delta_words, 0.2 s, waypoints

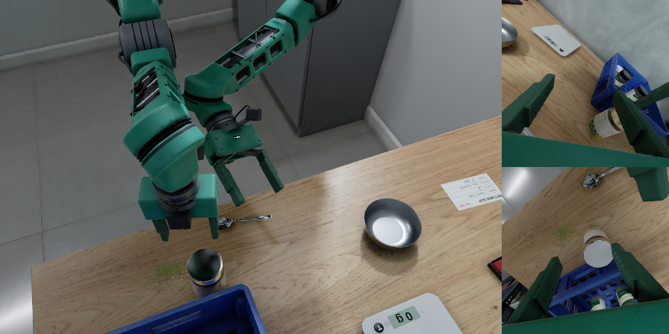R -113 605 326, 0 100 0, 100 0 4, 75. L 8 620 419, 47 30 -83, -75 -37 -55, 90. Base. Camera 781, -1 79 61, 100 1 0

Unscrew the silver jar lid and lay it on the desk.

R right 13 down 3 near 20 tipaway 0 L left 49 down 22 near 23 tipaway 2 cw 14 tipright 11 B500500500
